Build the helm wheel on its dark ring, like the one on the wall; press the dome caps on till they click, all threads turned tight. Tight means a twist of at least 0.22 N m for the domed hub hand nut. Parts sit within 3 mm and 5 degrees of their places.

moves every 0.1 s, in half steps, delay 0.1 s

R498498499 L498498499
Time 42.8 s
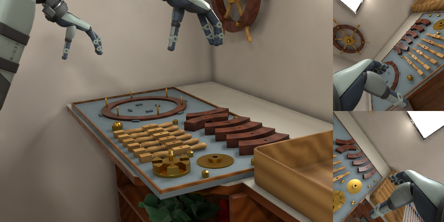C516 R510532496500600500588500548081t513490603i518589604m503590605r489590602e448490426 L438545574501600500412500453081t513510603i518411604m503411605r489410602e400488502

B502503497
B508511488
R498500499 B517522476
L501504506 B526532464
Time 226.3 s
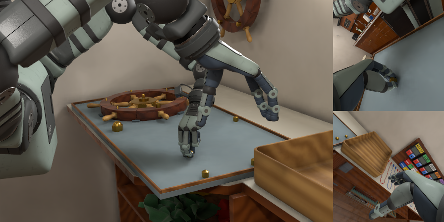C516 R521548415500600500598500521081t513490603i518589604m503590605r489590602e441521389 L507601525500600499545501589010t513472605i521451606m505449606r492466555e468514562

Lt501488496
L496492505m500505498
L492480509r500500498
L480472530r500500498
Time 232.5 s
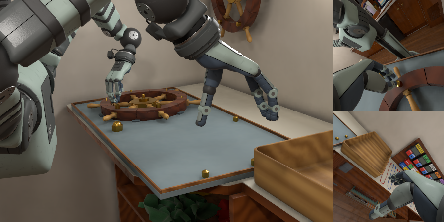C516 R521547416500600500598500521081t513490603i518589604m503590605r489590602e442521389 L453589615501600500545500589003t513469605i521455606m506453605r492466555e442500590

L497516500i499503499m500505500
L498518499t501495498i499504499m500501499
L498522499t501492496i499504498m499501498r500500499
L498524499r500500498
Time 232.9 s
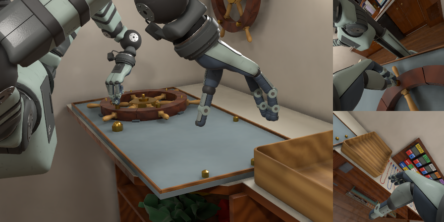C516 R521547415500600500598500521081t513490603i518589604m503590605r489590602e442521389 L453590615501600501546499589000t512468605i520460605m505457605r492466555e443500590

L497524497
Li499503499r500500498
L497522497r500499498
hold
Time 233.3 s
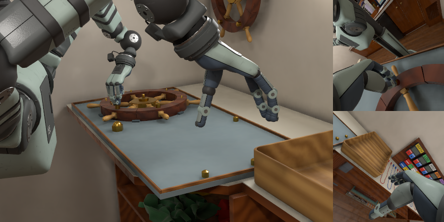C516 R521548415500600500598500521081t513490603i518589604m503590605r489590602e442521389 L453591615501600501546498589000t512469604i520460605m504458603r492466553e444501590

hold
L496526499
L496530499
L497534497
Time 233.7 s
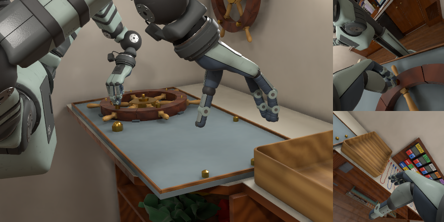C516 R521548415500600500598500521081t513490603i518589604m503590605r489590602e442521389 L453591615502600501546498589000t511469604i520460605m504458603r492465552e444501590

hold
L497532500
hold
hold
L501520496496496502500t501495499i499501499
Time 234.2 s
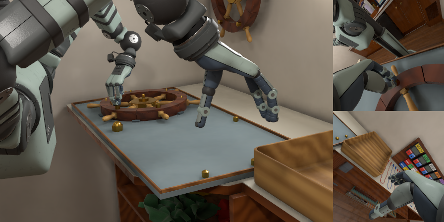C516 R521548415500600500598500521081t513490603i518589604m503590605r489590602e442521389 L453591615501600501546498589000t511469604i520460605m504458602r492465552e444501590

L507506488496494502500t500499500i500499500m500501500
L525498464496484502500t500501500m500499500
L549494435497472500500
L565492416500462500500t500502500i500498500m500497500
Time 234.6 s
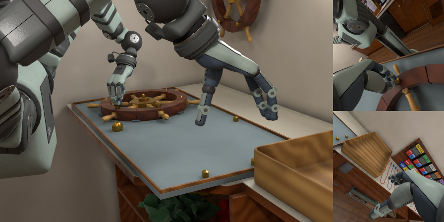C516 R521547416500600500598500521081t513490603i518589604m503590605r489590602e442521389 L456591610500600500538500592000t511469604i520459605m504458602r492465552e441499590

L571494406500458500500t500505500i501490501m500492502r500501502
L572500404498456499500t501509500i501486501m500487502r500501503
L577502405498456499500t501511500i500485500m501485502
L577502405498456499500t501507500m501490501r500500502
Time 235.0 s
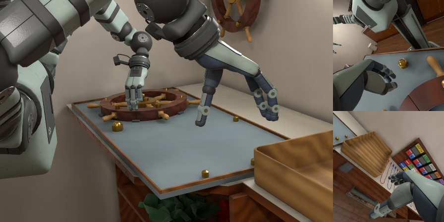C516 R521547415500600500598500521081t513490603i518589604m503590605r489590602e442521389 L472590591500600500509500600014t512475604i521449606m505448604r492466554e439496587

L578502404498454499500m501496501
L578502404500454497500
L578502404501456498500
L575502404500456500500
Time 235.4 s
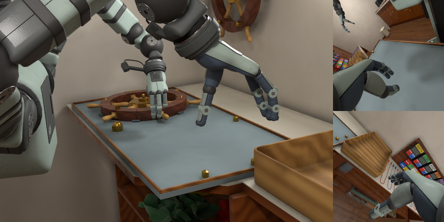C516 R521547416500600500598500521081t513490603i518589604m503590605r489590602e442521389 L489591571500600500477500597026t512480604i520442605m506441605r492466555e442494580

L578502404498454499500
L578504404500454497500
L577502405500456497500
L578502404500456497500
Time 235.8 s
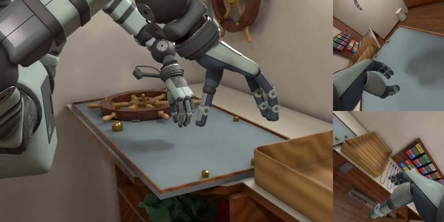C516 R521547416500600500598500521081t513490603i518589604m503590605r489590602e442521389 L505591551500600500447500585027t512481604i520442605m506442605r492466555e447495568

L578502404500454497500
L577502405500454500500
L577502405500456500500
L577502405500456497500e530530439
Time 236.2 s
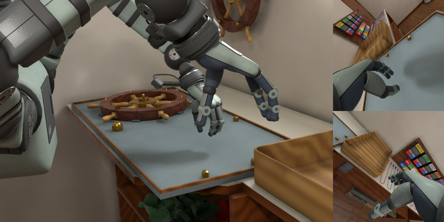C516 R521548415500600500598500521081t513490603i518589604m503590605r489590602e442521389 L522592530499600500423499563027t512481604i520442605m506442605r492466555e453498551

L575504407500456497500e536536463
L569504414498458499500e545546475
L559506427498464499500e545552475
L540514452500476497500e537546484
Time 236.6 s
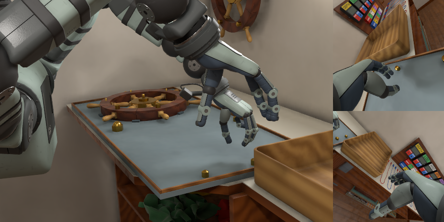C516 R521548415500600500598500521081t513490603i518589604m503590605r489590602e442521389 L538593511499600500407500537027t512481604i520442605m506442605r492466555e461507545

L519520477501488498500e528536495
L504514495500494500500
L499504502
L497500503
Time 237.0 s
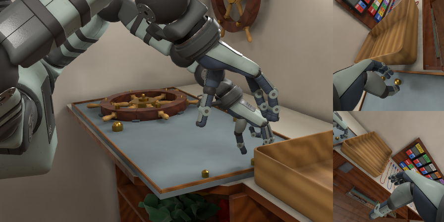C516 R521548415500600500598500521081t513490603i518589604m503590605r489590602e441521389 L542596506500600500404500529027t512481604i520442605m506442605r492466555e465511544

hold
hold
hold
L497504503
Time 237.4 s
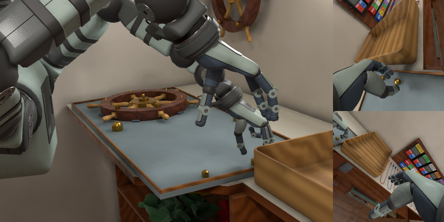C516 R521548415500600500598500521081t513490603i518589604m503590605r489590602e441521389 L542596506500600500404500529027t512481604i520442605m506442605r492466555e465511544

L496510502
L496516502501502498500
L497520503
L497518503
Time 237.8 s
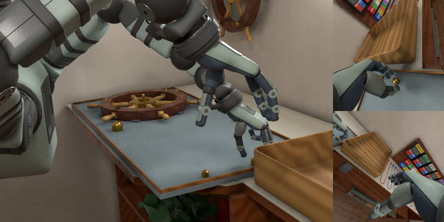C516 R521548415500600500598500521081t513490603i518589604m503590605r489590602e441521389 L542599506500600501404500530027t512481604i520442605m506442605r492466555e466513544

L499512502
L497506500
hold
hold
